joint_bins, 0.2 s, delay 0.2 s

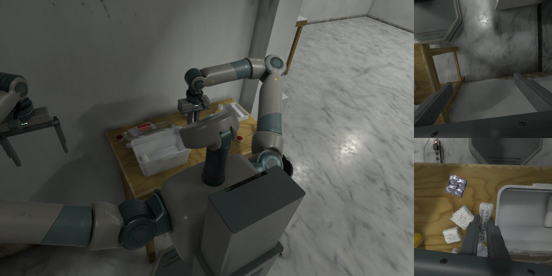R joints 123 38 -99 125 -62 86 -90, 444 -148 143, 0 -1 -100, 11 99 -1, 14. L joints 157 65 -128 110 122 -105 41, 435 428 246, 0 0 -100, 0 100 0, 128. Torso joints 457. Base. Camera -324 303 903, 61 -43 -67, -51 -86 9

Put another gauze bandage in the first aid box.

124 105 132 114 128 126 132 27 128 128 128 128 128 128 128 255 128 128 128 128
